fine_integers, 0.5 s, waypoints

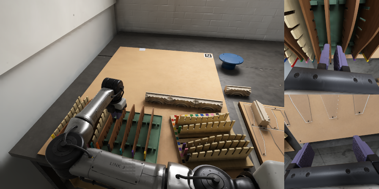R 379 -360 220, 0 0 -100, 0 -100 0, 94. L 396 596 158, 0 0 -100, -21 -98 0, 15. Camera -130 357 756, 75 16 -64, 20 -98 -1
37866,-35980,22000,-31412,-1,-5,9400,39566,59621,15770,31220,-3239,-41,1478

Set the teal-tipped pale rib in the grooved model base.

37884,-35982,22008,-31417,-1,-3,9400,40367,68962,14350,31445,114,12,1530
